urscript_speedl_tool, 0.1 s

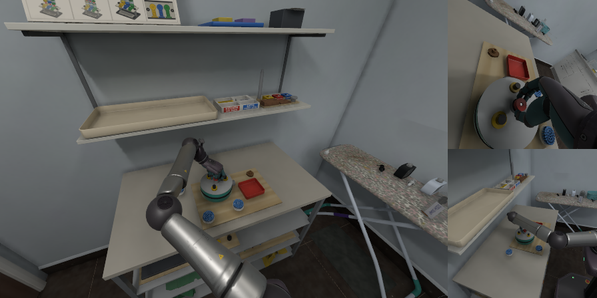R -42 625 631, 0 100 0, 99 0 -15, 24, tips 14 27 124, 25 66 125, 5 66 125, -10 43 56, -22 41 51. Base. Camera 740, 0 57 82, 100 0 0

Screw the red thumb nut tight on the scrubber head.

speedl(in_tool([-0.007, -0.001, -0.006, -0.03, 0.00, -2.20]), a=5)
rq_move(159)
set_thumb([0.002, -0.048, 0.001])
set_index([0.000, 0.051, 0.001])
set_middle([0.000, 0.049, 0.003])
set_ring([0.001, -0.023, 0.022])
set_little([-0.004, -0.010, 0.010])
set_base([0.000, 0.000, 0.00])
